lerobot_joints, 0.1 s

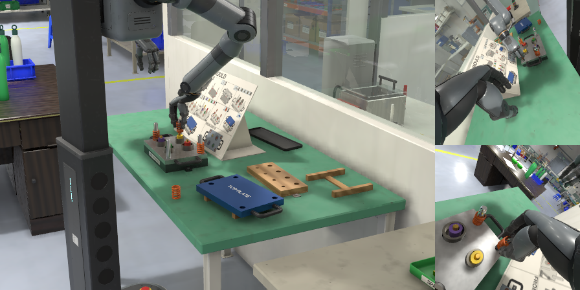R joints 62 21 -116 92 41 -14 18, 321 114 98, -2 -1 -100, -14 99 -1, 19, tips 16 27 124, 25 62 126, 6 63 124, -14 43 56. L joints 18 103 -55 107 143 -44 -97, 358 423 253, -1 1 -100, -25 97 1, 43, tips 17 -17 124, 26 -76 125, 6 -76 125, -13 -40 66. Torso joints 925. Base. Camera -883 -1887 828, 54 78 -33, 82 -57 -1
{"right_j1.pos": 62.5, "right_j2.pos": 20.7, "right_j3.pos": -116.4, "right_j4.pos": 92.3, "right_j5.pos": 41.4, "right_j6.pos": -13.7, "right_j7.pos": 18.0, "right_grip.pos": 20, "right_thumb_x.pos": 16.5, "right_thumb_y.pos": 26.7, "right_thumb_z.pos": 124.0, "right_index_x.pos": 24.8, "right_index_y.pos": 61.8, "right_index_z.pos": 125.5, "right_middle_x.pos": 5.6, "right_middle_y.pos": 63.1, "right_middle_z.pos": 124.4, "right_ring_x.pos": -13.5, "right_ring_y.pos": 42.5, "right_ring_z.pos": 56.4, "left_j1.pos": 17.7, "left_j2.pos": 103.5, "left_j3.pos": -54.9, "left_j4.pos": 107.2, "left_j5.pos": 142.8, "left_j6.pos": -44.4, "left_j7.pos": -97.3, "left_grip.pos": 45, "left_thumb_x.pos": 17.2, "left_thumb_y.pos": -17.0, "left_thumb_z.pos": 123.6, "left_index_x.pos": 26.2, "left_index_y.pos": -76.1, "left_index_z.pos": 124.5, "left_middle_x.pos": 5.6, "left_middle_y.pos": -76.4, "left_middle_z.pos": 124.7, "left_ring_x.pos": -13.1, "left_ring_y.pos": -40.3, "left_ring_z.pos": 66.4, "t1.pos": 925.3, "forward.pos": 0.0, "left.pos": 0.0, "turn_left.pos": 0.0}

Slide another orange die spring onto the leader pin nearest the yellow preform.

{"right_j1.pos": 61.1, "right_j2.pos": 19.3, "right_j3.pos": -116.8, "right_j4.pos": 89.4, "right_j5.pos": 41.4, "right_j6.pos": -12.6, "right_j7.pos": 17.3, "right_grip.pos": 5, "right_thumb_x.pos": 19.9, "right_thumb_y.pos": 45.7, "right_thumb_z.pos": 118.9, "right_index_x.pos": 23.8, "right_index_y.pos": 50.5, "right_index_z.pos": 121.7, "right_middle_x.pos": 5.6, "right_middle_y.pos": 57.0, "right_middle_z.pos": 121.5, "right_ring_x.pos": -13.4, "right_ring_y.pos": 42.4, "right_ring_z.pos": 56.5, "left_j1.pos": 17.7, "left_j2.pos": 103.4, "left_j3.pos": -54.9, "left_j4.pos": 107.1, "left_j5.pos": 142.8, "left_j6.pos": -44.5, "left_j7.pos": -97.4, "left_grip.pos": 45, "left_thumb_x.pos": 17.3, "left_thumb_y.pos": -16.8, "left_thumb_z.pos": 123.4, "left_index_x.pos": 26.3, "left_index_y.pos": -75.9, "left_index_z.pos": 124.9, "left_middle_x.pos": 5.6, "left_middle_y.pos": -76.2, "left_middle_z.pos": 124.6, "left_ring_x.pos": -13.3, "left_ring_y.pos": -40.3, "left_ring_z.pos": 66.1, "t1.pos": 925.3, "forward.pos": 0.0, "left.pos": 0.0, "turn_left.pos": 0.0}
